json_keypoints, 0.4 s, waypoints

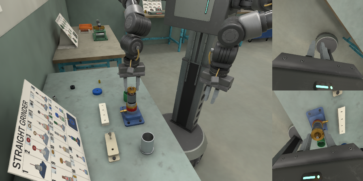R 585 -7 172, 0 1 -100, 82 -58 -1, 43. L 422 298 181, 0 0 -100, -1 -100 0, 17. Base. Camera 1064 463 607, -61 -56 -55, -69 73 2
{"right": {"points": [585.0, -8.1, 292.5, 558.9, 10.9, 172.6, 610.5, -25.6, 172.3]}, "left": {"points": [421.7, 297.9, 301.4, 421.6, 279.2, 181.4, 422.0, 316.6, 181.4]}, "base": [0.0, 0.0, 0.000]}

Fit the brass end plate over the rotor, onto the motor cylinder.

{"right": {"points": [584.7, -8.3, 282.1, 560.2, 9.7, 162.3, 608.8, -24.8, 162.0]}}
